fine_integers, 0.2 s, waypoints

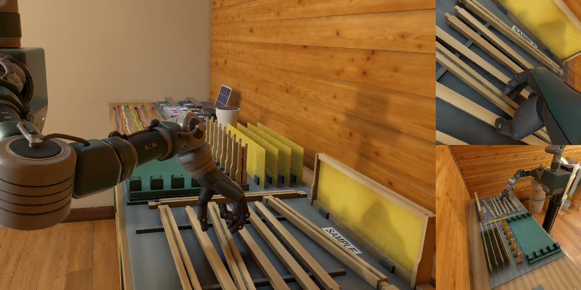R 499 -207 937, -10 -1 -99, 99 7 -10, 43, tips 15 18 124, 23 77 125, 7 76 126, -10 40 66, -21 39 60. Base. Camera 338 -994 1323, 19 95 -25, 98 -18 3
49881,-20712,93719,-20899,-22527,1210,4344,1514,1807,12404,2341,7654,12529,653,7647,12551,-1001,4036,6581,-2142,3902,5995,0,0,0

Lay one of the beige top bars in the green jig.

49876,-20729,95462,-20904,-22529,1211,5106,1517,1356,12403,2343,7934,12530,650,7916,12547,-1005,4042,6564,-2114,3939,5983,-10,0,-1
